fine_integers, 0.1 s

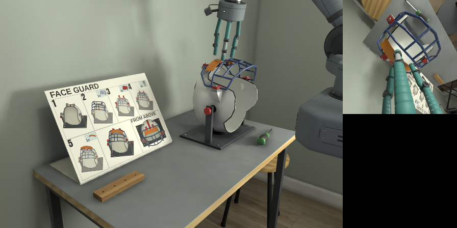R 585 -258 340, 18 -9 -98, -98 0 -18, 61. Camera -15 760 472, 62 -72 -31, -76 -65 0
58480,-25797,33991,-21529,21731,-2981,6118

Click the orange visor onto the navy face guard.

57254,-25232,36945,-21487,21700,-3111,6115
